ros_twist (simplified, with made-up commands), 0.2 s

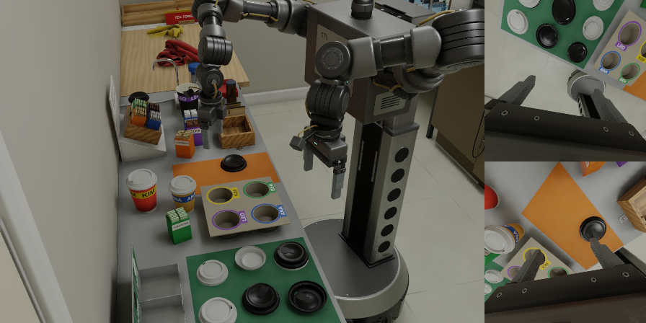R 524 -62 162, 2 1 -100, -70 -71 -2, 92. L 429 416 284, 1 0 -100, 0 -100 0, 110. Base. Camera 943 1157 955, -32 -76 -57, -91 41 -3

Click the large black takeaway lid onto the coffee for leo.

right_twist: {linear: {x: 0.000, y: 0.000, z: 0.000}, angular: {x: 0.00, y: 0.00, z: 0.00}}
right_gripper: {position: 0.092}
left_twist: {linear: {x: 0.000, y: 0.000, z: 0.000}, angular: {x: 0.00, y: 0.00, z: 0.00}}
left_gripper: {position: 0.110}
cmd_vel: {linear: {x: 0.007, y: 0.000}, angular: {z: 0.00}}
